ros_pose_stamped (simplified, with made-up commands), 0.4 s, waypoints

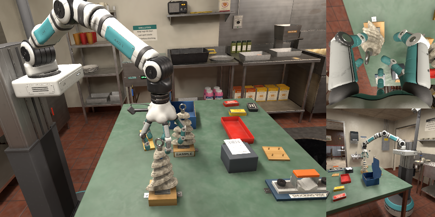R 624 -375 224, 0 1 -100, 84 55 0, 69, tips 0 -59 147, 56 -18 147, 5 7 137, -35 48 147, -56 -18 147. Base. Camera 654 -1022 633, -3 91 -41, 100 1 -5
pose: {position: {x: 0.6245, y: -0.3749, z: 0.2242}, orientation: {x: -0.476, y: -0.880, z: -0.002, w: 0.004}}
gripper: {position: 0.0686}
thumb: {thumb_x: 0.0000, thumb_y: -0.0593, thumb_z: 0.1468}
index: {index_x: 0.0562, index_y: -0.0184, index_z: 0.1471}
middle: {middle_x: 0.0052, middle_y: 0.0069, middle_z: 0.1369}
ring: {ring_x: -0.0346, ring_y: 0.0477, ring_z: 0.1467}
little: {little_x: -0.0563, little_y: -0.0181, little_z: 0.1468}
base: {forward: 0.0000, left: 0.0000, turn_left: 0.000}

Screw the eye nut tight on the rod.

pose: {position: {x: 0.6231, y: -0.3751, z: 0.2207}, orientation: {x: -0.454, y: -0.891, z: -0.001, w: 0.000}}
gripper: {position: 0.0671}
thumb: {thumb_x: 0.0000, thumb_y: -0.0595, thumb_z: 0.1468}
index: {index_x: 0.0567, index_y: -0.0184, index_z: 0.1471}
middle: {middle_x: -0.0042, middle_y: -0.0059, middle_z: 0.1280}
ring: {ring_x: -0.0345, ring_y: 0.0477, ring_z: 0.1467}
little: {little_x: -0.0567, little_y: -0.0181, little_z: 0.1468}
base: {forward: 0.0001, left: -0.0001, turn_left: 0.000}
